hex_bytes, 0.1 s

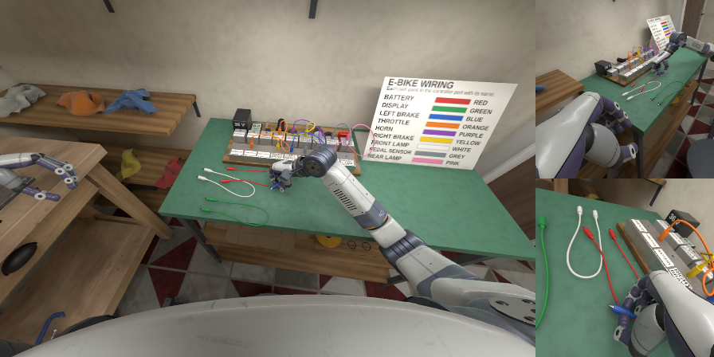R 32 537 381, -17 98 -14, -60 0 80, 0, tips 18 35 106, 19 56 108, 7 44 67, -10 40 59, -21 40 54. L -495 355 241, 50 84 -22, -61 15 -78, 24, tips 15 -28 124, 21 -66 125, 4 -66 125, -12 -67 122, -27 -69 109. Base. Camera 538, 0 79 61, 100 0 0

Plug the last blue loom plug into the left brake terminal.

81780079C800800800FF8800800800800800800800800800800800800800800800800800800800800800C1A800800800800800800800800800800800800800800800800800800
